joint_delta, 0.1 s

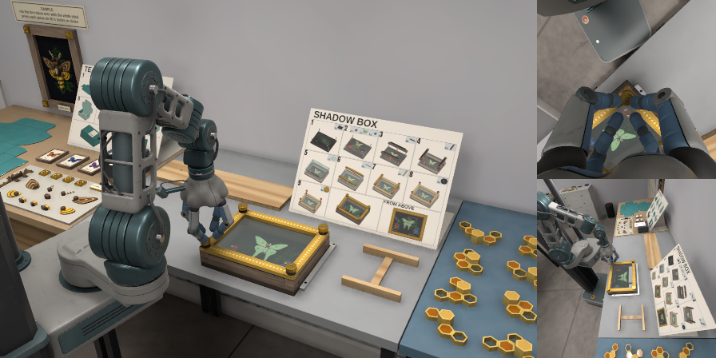R joints 88 -112 7 130 1 43 6, 332 -50 96, 1 0 -100, 95 31 1, 26, tips 0 -24 155, 20 0 154, 0 21 154, -20 0 154. Torso joints 574. Base. Camera -345 -940 846, 62 62 -48, 69 -72 -4

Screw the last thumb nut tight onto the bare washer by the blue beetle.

R542456536491495476541512t500496502i508500504m500508504r492500504 T501 B500500500
